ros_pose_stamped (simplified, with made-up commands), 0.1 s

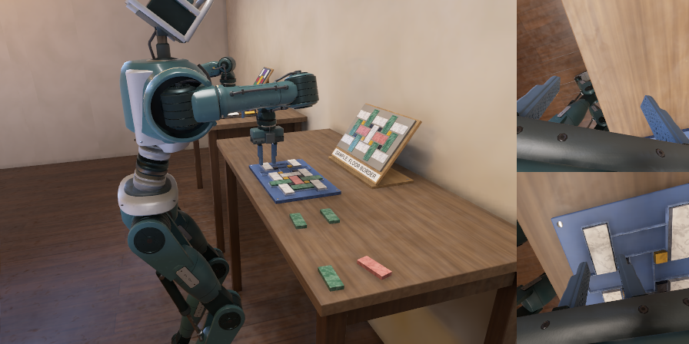R 353 69 46, 0 0 -100, 100 -1 0, 37. L 293 412 151, 0 0 -100, 86 -50 0, 110. Base. Camera -15 -1125 485, 25 90 -36, 96 -28 -3
right_pose: {position: {x: 0.3528, y: 0.0692, z: 0.0456}, orientation: {x: -0.710, y: -0.704, z: 0.002, w: 0.001}}
right_gripper: {position: 0.0368}
left_pose: {position: {x: 0.2931, y: 0.4117, z: 0.1513}, orientation: {x: -0.867, y: -0.498, z: -0.001, w: 0.001}}
left_gripper: {position: 0.1100}
base: {forward: 0.0000, left: 0.0000, turn_left: 0.000}

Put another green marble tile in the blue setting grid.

right_pose: {position: {x: 0.3490, y: 0.0243, z: 0.0519}, orientation: {x: -0.716, y: -0.698, z: -0.001, w: 0.000}}
right_gripper: {position: 0.0408}
left_pose: {position: {x: 0.2930, y: 0.4114, z: 0.1514}, orientation: {x: -0.867, y: -0.498, z: -0.001, w: 0.002}}
base: {forward: -0.0001, left: -0.0003, turn_left: 0.000}
